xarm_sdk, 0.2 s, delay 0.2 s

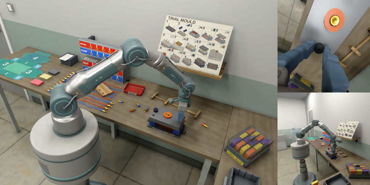R 580 -360 119, 7 5 -100, 89 46 9, 27. Camera -377 -811 1059, 62 51 -60, 65 -76 2
arm.set_servo_cartesian([580.3, -359.7, 119.2, 175.1, -0.4, 117.3])
arm.set_gripper_position(252)

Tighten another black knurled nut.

arm.set_servo_cartesian([580.1, -372.6, 119.4, 174.8, -0.1, 62.1])
arm.set_gripper_position(168)
